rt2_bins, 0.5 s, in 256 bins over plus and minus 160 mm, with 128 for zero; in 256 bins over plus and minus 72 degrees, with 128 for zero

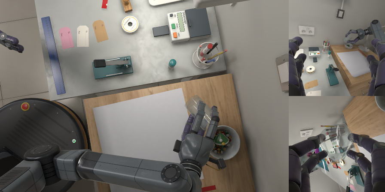R 616 -543 182, 79 19 -58, -56 -13 -82, 50, tips 22 -34 176, 22 34 176, -22 33 176, -22 -33 176. L 550 4 332, 38 -92 -7, -90 -39 18, 151, tips 22 88 176, 22 -88 176, -22 -88 176, -22 88 176. Camera 502 -396 1064, 7 4 -100, 57 -82 1

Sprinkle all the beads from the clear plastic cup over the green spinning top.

0 127 128 128 70 126 171 196 128 128 128 128 128 128 128 128 128 128 128 128 128 128 128 128 128 128 0 128 128 128 128 128 128 128 128 128 128 128 128
